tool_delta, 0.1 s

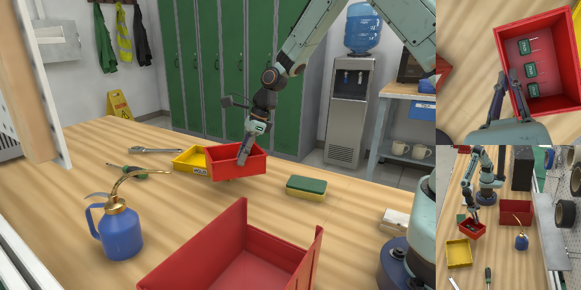R 44 284 595, -39 91 -10, -23 0 97, 3. Camera 402, -2 38 92, 100 5 0

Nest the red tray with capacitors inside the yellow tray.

R512533504493501513497
